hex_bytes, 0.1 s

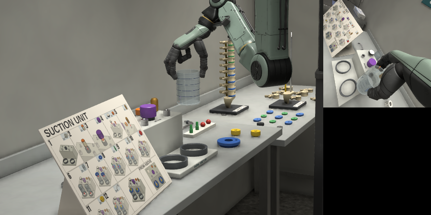R 77 282 1783, -1 100 2, -99 -1 -11, 73, tips 19 10 148, 30 103 150, 8 103 150, -13 51 67. Base. Camera 568, -1 22 98, 100 4 0

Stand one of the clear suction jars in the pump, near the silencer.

8727FB9007FB7FC73C7DD800800800800800800800800800800800800800800800
